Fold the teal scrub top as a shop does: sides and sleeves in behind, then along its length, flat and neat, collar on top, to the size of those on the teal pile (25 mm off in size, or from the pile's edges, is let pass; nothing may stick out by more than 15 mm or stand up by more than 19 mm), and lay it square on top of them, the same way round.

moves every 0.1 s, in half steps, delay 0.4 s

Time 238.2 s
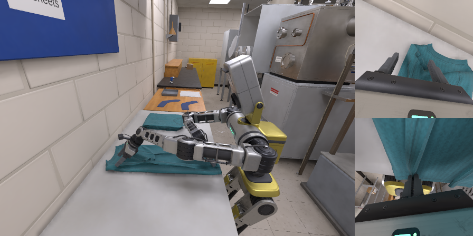C524 R558656437550587499471517594004e523614509 L422647430436575487480500598077e513596391

R499502502 L528530525501490496500
R499502504500500500497 L520528525501496498500
R498502506500500500512 L515520527
R498504506 L514510529500502500500
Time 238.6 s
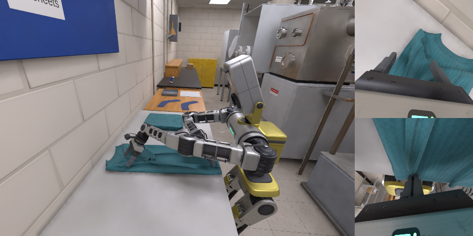C524 R558656437550587499471517594004e523614509 L432650434446581477460500592088e514597399

R498506508500500500511 L518504532499504502500
R497506510 L520502533499506502500
R496508513500500500514 L520502533499506502500
R496508520 L521502535499506502500
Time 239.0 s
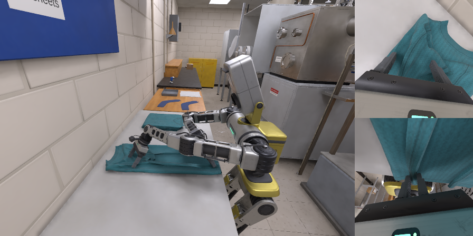C524 R558657437550587499471517594017e524615509 L437656438450583474454500589088e516600403

R497506524 L520500537499506502500
R498504527 L520500537499506504500
R499502531 L521500535499506504500
R499500533 L521500535499506502500
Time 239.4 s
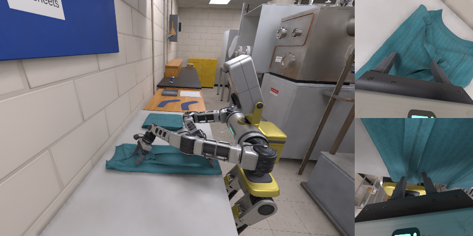C524 R557658439550587499471517594043e524615512 L441657446448582476458500591088e517600406

R501500534 L520500537498506501500
R501500534 L521500535498506501500
R501500534 L521500535499506502500
R499500531 L519500535499506502500
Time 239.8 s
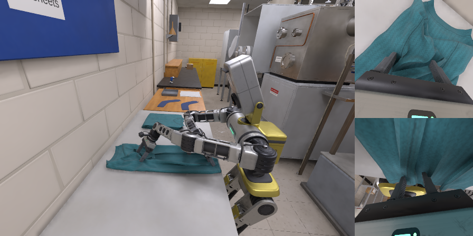C524 R557659445549587499471517594042e527615518 L446657454445581478462500592088e518600409

R501500525 L519502535499504502500
R501498517 L520502533499504502500
R499498510 L516500530499506502500e509532511
R500492508e502488509 L512494522500506500500e505536497
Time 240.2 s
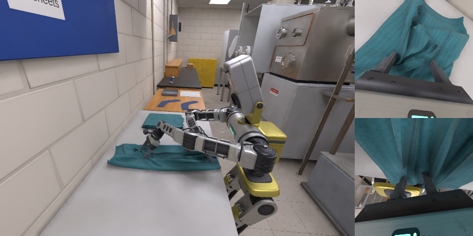C524 R557659452549587499471517594042e530615525 L450657462443580479466500594088e520600413

R500484508 L509486513500506500500e498514491
R500478506 L505472510499508502500
R501478504 L502464507500506500500
R499478504 L499466502500504500500
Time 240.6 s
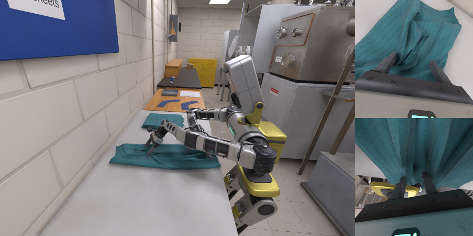C524 R557659456549587499471517594042e532614529 L455657469441579481470500595088e523603418

R499478502 L500474500500504500500
R499486502 L500484500
R500494500
hold
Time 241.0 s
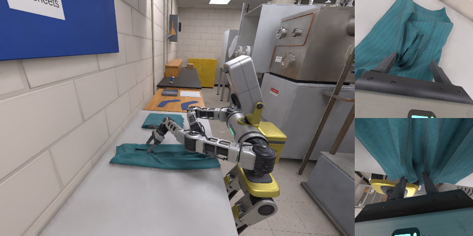C524 R557655458549587499471517594043e532611530 L456652471441579484474500597088e522603416

R500500500
hold
hold
R501500496504502501500 L490496497500502500496
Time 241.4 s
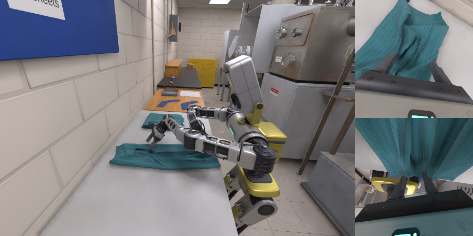C524 R557651458549587499471517594043e532610531 L456648471440579485476500597088e521601415

R500500492506502502495 L481492494500502500486
R500500487510502503500 L468490489502504501500
R500502485513502504497 L458488486502506501489
R499502481513502504500 L450488477499508502500
R499500481513504504497 L448490477499508502487
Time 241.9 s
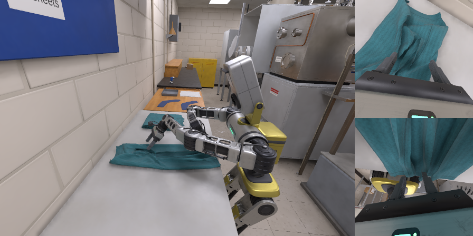C524 R557651458549587500472516595043e532609530 L455648471440579485477501597084e521601415

R501500482513504504500 L444492469499508502500
R502500480513504504496 L446494465499510502488
R500500479513506504500 L446498457499512502500
R500498479512508503495 L448502451501512502492
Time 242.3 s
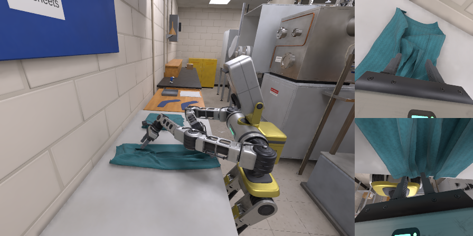C524 R557652454547588507473506596032e528608523 L445645467439579488481500598051e521600415

R502500478512510501500 L454508449501512504500
R502502478510510501494 L463512450499510504493
R504504478508512502500 L468514451499508502500
R504508480504516501500 L473516457501508502495
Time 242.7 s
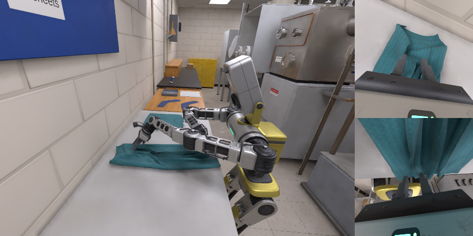C524 R557652450545588515477495597023e524606514 L434644459438578493489500599030e520599413

R504514485500514500500 L478518462501508502500
R503518490498512501496 L480522467499506502497
R502518494496508501500 L485524479499504502500
R501516496496506499500 L489528486
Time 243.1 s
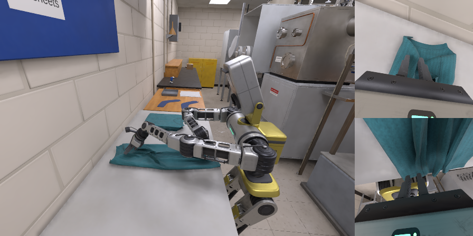C524 R558652445545588517485488598017e521606508 L426647448436577497496500600018e516601403

R501514496496504499500 L493528494
R501514498498504499500 L497526497
R501514498 L500524500500500500497
R500512500 L500522500
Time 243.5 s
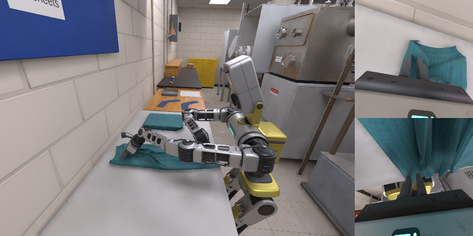C524 R558656443546588512493490599013e522608508 L422652442434575500500500600015e514604397

R500508500 L500516500
R500504500 L499510498
R499502496 L499506496
R501502490e496496491 L498504491
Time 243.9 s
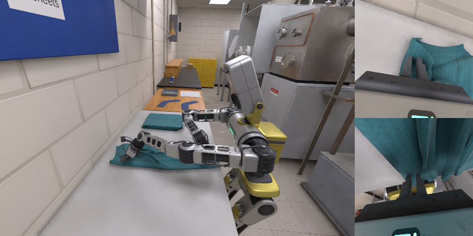C524 R558658443547588510496491600013e522610509 L421657442434575500500500600012e515607399

R500502485e495492482 L498504487
R499502483e495494482 L497504482
R498502479e496502478 L496502478
R499502475 L495502474
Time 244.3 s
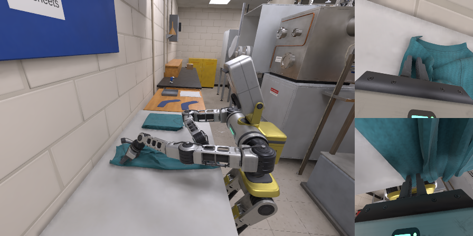C524 R558659443547588510495491600013e522611509 L421659442434575500500500600012e515608399

R500502471 L496504472
R500502471 L496504472
R498502470 L498502472
R500502473 L497502474
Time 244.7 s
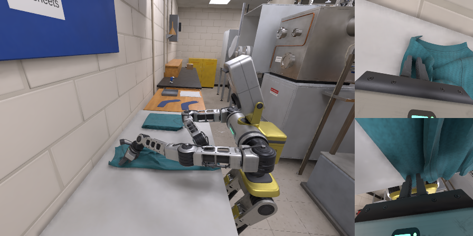C524 R558659438547588510495491600013e521610505 L421659438434575500500500600012e514608396

R498502477 L497504476
R499502481 L497502480
R501502484 L499502483
R500502487 L498504485
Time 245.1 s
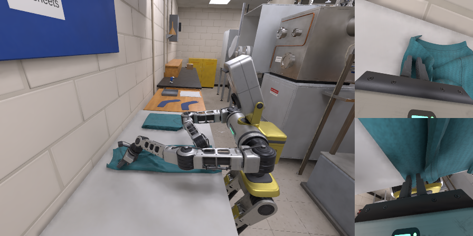C524 R558659433547588510495491600013e521610499 L420659433434575500500500600012e513607390

R498502491
hold
hold
hold
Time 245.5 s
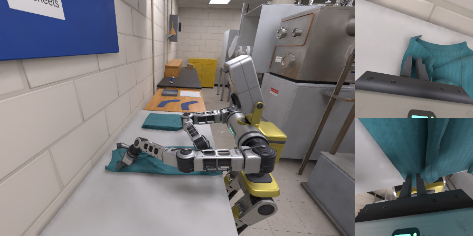C524 R558659428547588510495491600013e520610494 L420659429434575500500500600012e513607386

hold
R500500506500500500511 L501498498e501506496
R499500510500500500522 L502492499500500500504
R500500513 L505482497500502500500
R500502513500500500511 L506472500500502500506
R500502515 L510468501500504500500
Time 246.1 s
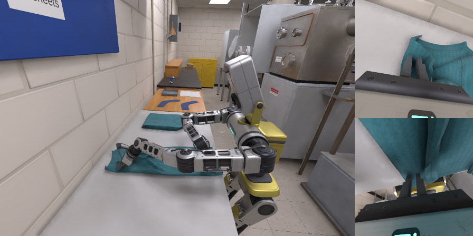C524 R558659428547588510495491600013e520610493 L420659429434575500500500600012e513607385

R498500514502500501510 L513466504500506500505
R500500515 L518466509500508500500
R500502515502500501511 L524468519500510500505
R500502515 L526476533501512498500
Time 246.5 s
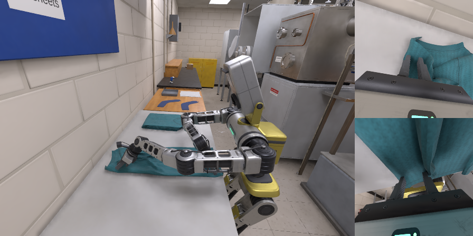C524 R558659430547588509495492600045e520611496 L421655428434575501501500600019e512606382

R498500514500500500511 L526480541501512498504
R498500514 L524484547500512500500
R500502515502500501511 L525488549500512500504
R500500513 L525494549500512500500
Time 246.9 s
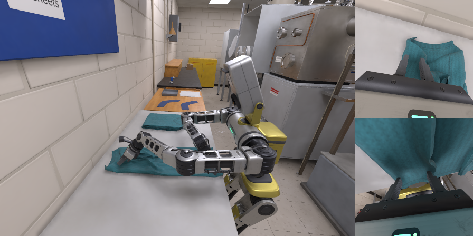C524 R558659433547588510495492600066e521610499 L425648430434575505507500600029e512603377

R500500513 L525496551500512500503
L521500550500510500500
L518502545500508500500
R499502502 L515504540500506500500
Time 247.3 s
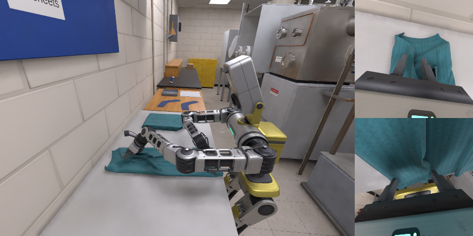C524 R558659435547588509496492600089e521610502 L430645440435575511516500599037e512601379

L513506533500504500500
L509506526500504500500
L506504516
L504502509
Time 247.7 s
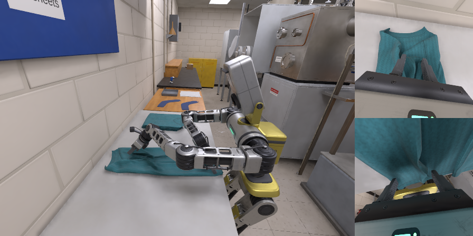C524 R558659437547588510496492600089e521610503 L435644450436575515523500597040e512601383

hold
hold
hold
R501498502498500499496 L498504501500502500503
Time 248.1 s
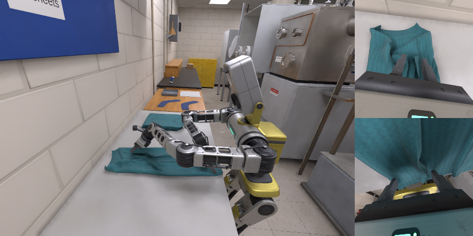C524 R558659437547588510495492600089e521610503 L437645456437575517526500597040e512601387

R503496503496498499483 L494506505
R504494507496498501500 L493512508499504502500
R502492513494498500490 L493516510501504502500
R501494517492496500482 L493520508501504502500
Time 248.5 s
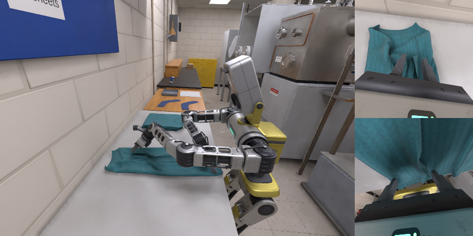C524 R558659437547588509495492600089e521610503 L437645456437575517526500597042e512601387

R501496519492496500476 L495522509
R499498518 L498524506
R497500518496498499495 L499524502
R498506514 L500522500
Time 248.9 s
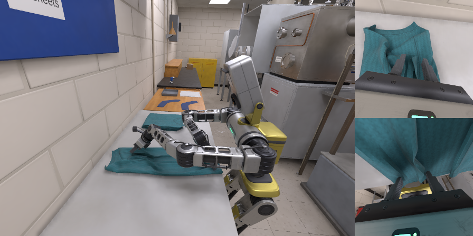C524 R558657439547588506494496600054e522610506 L436648458436575519529500596043e512603389

R499510510 L500520500
R501510504 L500516500
R500508500 L500510500
L500504500
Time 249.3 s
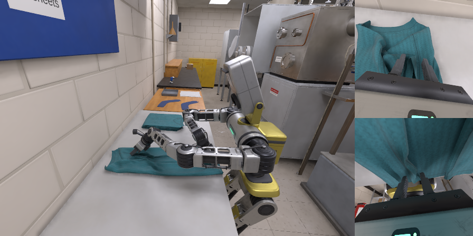C524 R558657443547588504492500600033e523610512 L435653459436574520529500596043e513605390

hold
hold
hold
R499500502500500500494 L498502499500500500493
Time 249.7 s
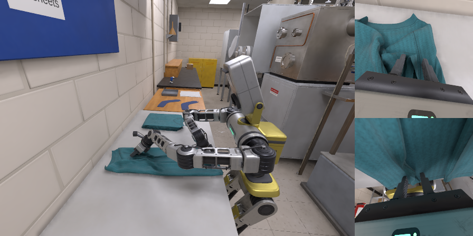C524 R558659444547588504492500600033e524611514 L435656459436574520529500596043e513607391

R499500502500500500489 L498504499500500500486
R499500502 L498504501
R499500502 L498502501
L498502501
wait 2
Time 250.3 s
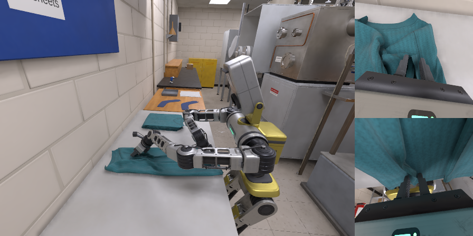C524 R558659444547588504492500600022e524611514 L435657459436574520529500596029e513607391

R500500500500500500492 L500500500500500500490
L500500500500500500490
L500500500500500500494
R499500502
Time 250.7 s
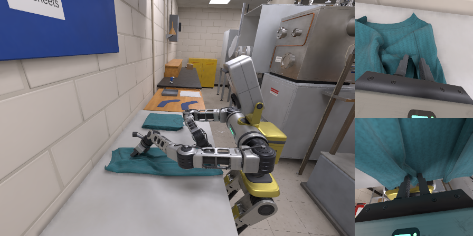C524 R558659444547588504492500600022e524611514 L434657459436574520529500596029e513608392

R499500502500500500496 L500498500500500500490
L500498500500500500490
hold
L499500498500500500503
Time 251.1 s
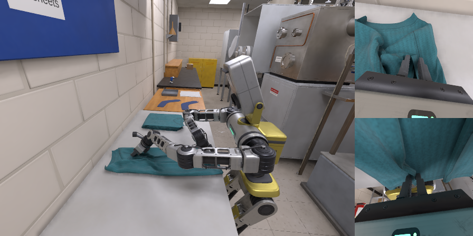C524 R558659444547588504492500600014e524611514 L434657459436574520529500596022e513608392

R502500501500500500497 L498500499500500500496
R501500502 L500500500
R499502502500500500504
hold
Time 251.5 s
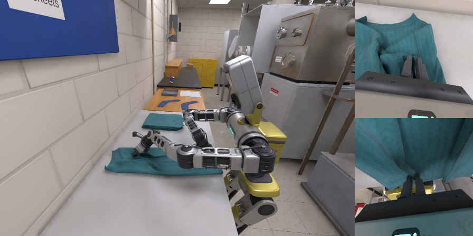C524 R558659445547588504492500600010e524611514 L435657459436574520529500596015e513607392

R500500500
R500500500500500500495 L500502500500500500495
hold
R500500500 L500500500
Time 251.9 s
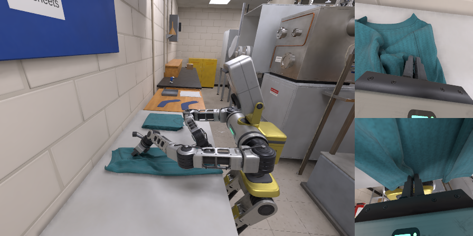C524 R558659445547588504492500600005e525611515 L434657459436574520529500596006e513607392

hold
hold
hold
hold
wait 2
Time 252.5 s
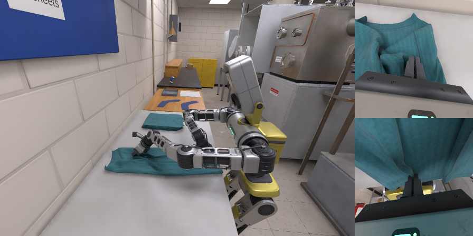C524 R558659445547588504492500600003e525611515 L434657459436574520529500596003e513607392

hold
R500496500 L500494500
R498492499500502500500 L501488498500502500500
R497488497500504500500 L503476497
R495484494500504500500 L504468495500502500500
R498480493500504500500 L503462490500502500500
R498476491 L502456486
R499474489 L503450484
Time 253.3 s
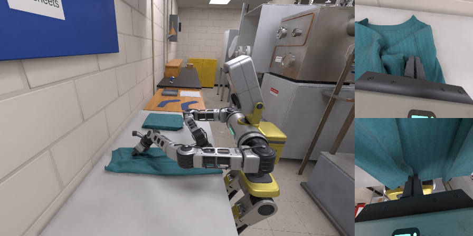C524 R558658445547588503493500600003e524611515 L434655459436574520530500595003e513607391

R500474487 L502446480500496500500
R500472485 L502442471500492500500
R501470482e491476481 L502440465500490500500
R502472478 L503440461501488498500
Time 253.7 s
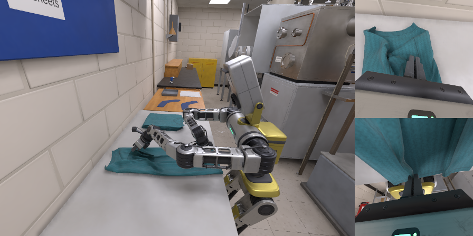C524 R557653443547588502495500600003e524609514 L435646457436574521531500595003e512603387

R503472476 L504440457501486498500e502476471
R503472474 L504440451500486500500
R502474471 L504444445498484499500
R503478470 L503448438498482499500
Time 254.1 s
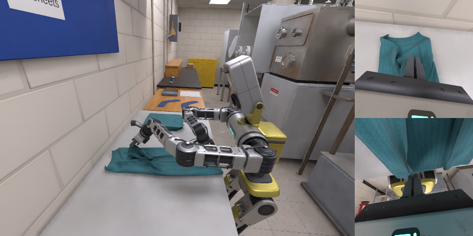C524 R557647440547588502495500600003e522605510 L436634450435574517526500597003e512596382

R503482468500502500500 L504456435500480500500
R502486465 L504462430500480500500
R502488465 L504466428500480500500
R504490466 L505470426500480500500
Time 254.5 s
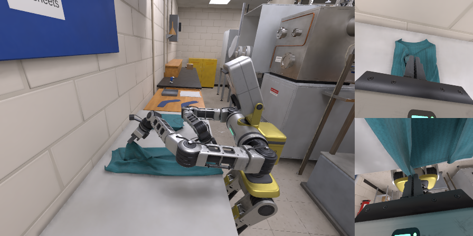C524 R558642435547588502495500600003e520602504 L436623441434574511516500599003e512590375

R504490466 L506476423500478500500
R502494463 L506486421500478500500
R502498463 L506496421498478499500
R502504463 L505504420498478499500
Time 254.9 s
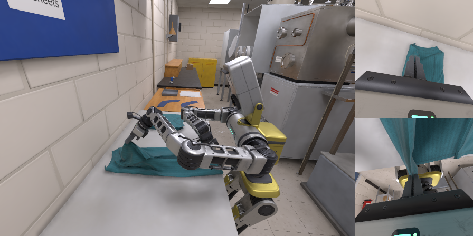C524 R558639427547588502495500600003e519600497 L437614426433574501502500600003e514586366

R502506465 L505508420500480500500
R502508465 L506514421500480500500
R502510465 L506520421501480498500
R504512466 L507524425501480498500
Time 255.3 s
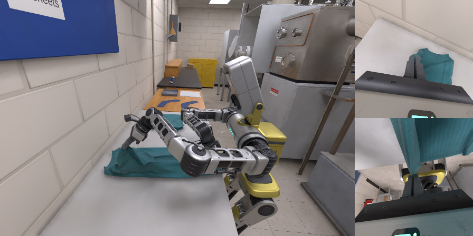C524 R559637419547588502495500600003e519599489 L439611407434574489484500599003e516584357

R503514468 L507526427500480500500
R503516470 L505534433498482499500
R502518471 L504540437498484499500
R501520475 L504546443500486500500
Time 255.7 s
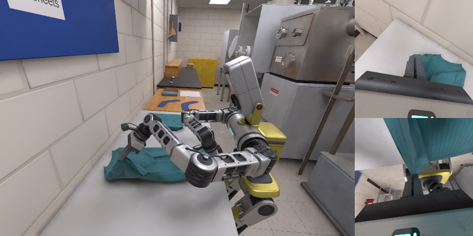C524 R559639411547588502495500600003e519599481 L440614390436575480470500595003e520585347

R502522478 L504550449500488500500
R502522480 L505550456500490500500
R501522482 L504550459500490500500
R501522484 L502546465500492500500
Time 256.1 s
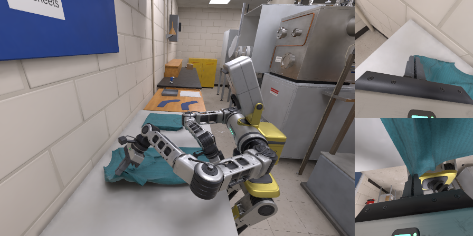C524 R560642405547588502496500600003e520601475 L441620377439574472459500591003e523589340

R502520486 L502544471500494500500
R501518490 L503542476500494500500
R500518492 L502538480
R500514494 L502528486500498500500
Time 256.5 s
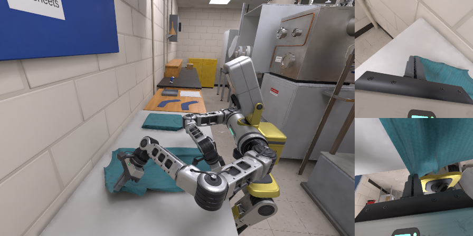C524 R560648401547588502495500600003e522603471 L442632366442574467451500587003e526593335

R501508496 L500518492500498500500
L501508496
hold
R500500500
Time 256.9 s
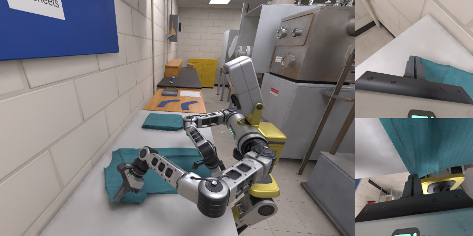C524 R560651399547588502495500600003e522605469 L443640362443575465448500586003e528597333

L500500500
hold
R500498500 L499494502
R500496500 L499488504500502500500
R499494502 L498474508499504502500
R501492504 L497464512499504502500
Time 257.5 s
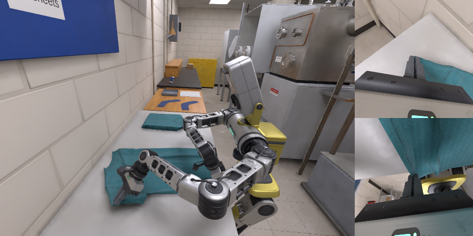C524 R560652398547588502496500600003e523606468 L443643361443575465448500585003e528598332

R502488507 L497454518500506500500
R502486509 L495450524500510500500
R501484511 L495446532500512500500
R500482515e496486513 L495446540500512500500
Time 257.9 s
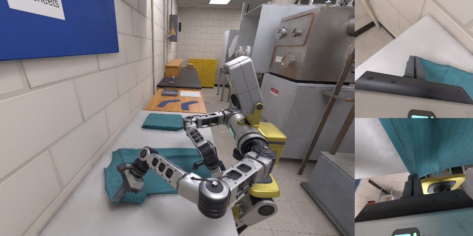C524 R560651398547588502496500600003e522605468 L442639362442574466449500586003e528597332

R499480518e496482515 L494446548499514502500e486480521
R498480520 L494448555499516502500
R498482520 L495454561500518500500
R497482524 L493452567500518500500
